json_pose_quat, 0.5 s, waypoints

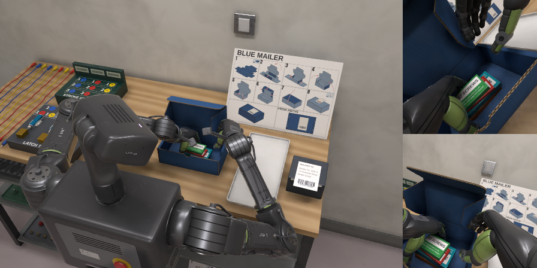R 526 -107 966, 28 47 -84, 95 1 32, 50, tips 15 13 124, 21 76 125, 4 81 126, -13 81 122, -27 83 109. L 519 6 865, 3 -1 -100, -96 27 -3, 96, tips 15 9 123, 21 -102 125, 4 -104 125, -12 -103 122, -28 -101 104. Base. Camera -419 -379 1868, 70 25 -67, 31 -95 -3
{"right": {"position": [0.526, -0.107, 0.966], "rotation": [0.056, -0.646, -0.708, -0.279], "gripper": 0.050, "thumb": [0.015, 0.013, 0.124], "index": [0.021, 0.076, 0.125], "middle": [0.004, 0.081, 0.126], "ring": [-0.013, 0.081, 0.122], "little": [-0.027, 0.083, 0.109]}, "left": {"position": [0.519, 0.006, 0.865], "rotation": [0.008, -0.605, 0.796, -0.011], "gripper": 0.096, "thumb": [0.015, 0.009, 0.123], "index": [0.021, -0.102, 0.125], "middle": [0.004, -0.104, 0.125], "ring": [-0.012, -0.103, 0.122], "little": [-0.028, -0.101, 0.104]}, "base": [0.000, 0.000, 0.000]}

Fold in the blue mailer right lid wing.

{"right": {"position": [0.562, -0.074, 0.964], "rotation": [-0.071, -0.690, -0.676, -0.247], "gripper": 0.051, "index": [0.022, 0.080, 0.125], "middle": [0.005, 0.080, 0.125], "ring": [-0.013, 0.080, 0.122]}, "left": {"position": [0.519, 0.007, 0.855], "rotation": [0.010, -0.604, 0.797, -0.005], "gripper": 0.082, "thumb": [0.016, 0.005, 0.124], "middle": [0.005, -0.102, 0.126], "ring": [-0.013, -0.104, 0.122], "little": [-0.028, -0.101, 0.103]}, "base": [0.000, 0.000, 0.001]}
